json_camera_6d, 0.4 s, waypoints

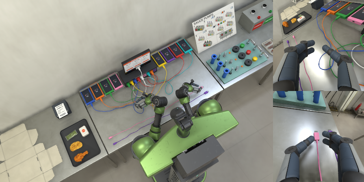R 514 -30 1972, 87 -1 49, 37 65 -66, 20, tips 0 -19 146, 12 18 146, -12 18 147. L 5 98 1864, -81 31 50, 16 -70 70, 20, tips 0 19 145, 12 -18 146, -12 -18 147. Base. Camera 2608, -10 -43 -90
{"right": {"position": [0.514, -0.030, 1.972], "rotation": [0.312, -0.760, -0.570, 0.372, 0.650, -0.663], "gripper": 0.020, "thumb": [0.000, -0.019, 0.146], "index": [0.012, 0.018, 0.146], "middle": [-0.012, 0.018, 0.147]}, "left": {"position": [0.005, 0.098, 1.864], "rotation": [-0.564, -0.647, -0.513, 0.162, -0.696, 0.699], "gripper": 0.020, "thumb": [0.000, 0.019, 0.145], "index": [0.012, -0.018, 0.146], "middle": [-0.012, -0.018, 0.147]}, "base": [0.000, 0.000, 0.000]}

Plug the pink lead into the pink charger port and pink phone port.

{"right": {"position": [0.515, -0.030, 1.972], "rotation": [0.313, -0.761, -0.569, 0.373, 0.649, -0.663], "gripper": 0.020, "thumb": [0.000, -0.019, 0.146], "index": [0.012, 0.018, 0.146], "middle": [-0.012, 0.018, 0.147]}, "left": {"position": [-0.093, 0.218, 1.817], "rotation": [-0.662, -0.451, -0.598, -0.185, -0.675, 0.714], "gripper": 0.020, "thumb": [0.000, 0.019, 0.145], "index": [0.012, -0.018, 0.146], "middle": [-0.012, -0.018, 0.147]}, "base": [0.000, 0.000, 0.000]}
